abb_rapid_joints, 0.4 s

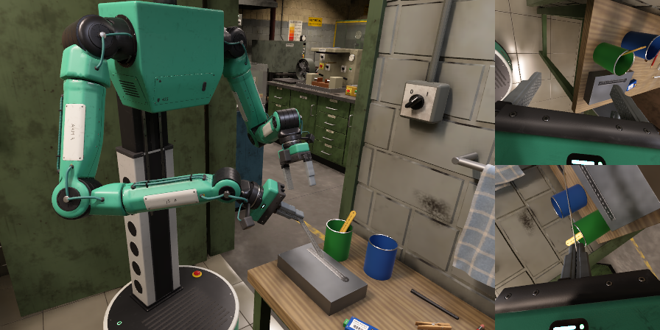R joints 13 20 -40 104 29 -36 -83, 576 5 147, 62 65 -44, -46 -15 -88, 0. L joints 4 26 -27 126 18 -87 107, 478 168 155, 45 -17 -88, 82 -31 48, 110. Torso joints 800. Base. Camera 973 -672 578, -61 71 -35, 75 66 3
T_ROB_R: MoveAbsJ [12.9,20.1,-40.2,103.7,29.4,-35.8,-82.6], vmax, fine, tool0;
T_ROB_R: g_MoveTo 0.0;
T_ROB_L: MoveAbsJ [4.0,25.9,-26.7,126.1,18.4,-87.4,107.4], vmax, fine, tool0;
T_ROB_L: g_MoveTo 109.8;
Set_torso [800.4];
Set_base [0.0,0.0,0.0];

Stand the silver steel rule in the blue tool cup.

T_ROB_R: MoveAbsJ [15.8,13.5,-33.7,103.5,33.5,-46.4,-71.9], vmax, fine, tool0;
T_ROB_R: g_MoveTo 0.2;
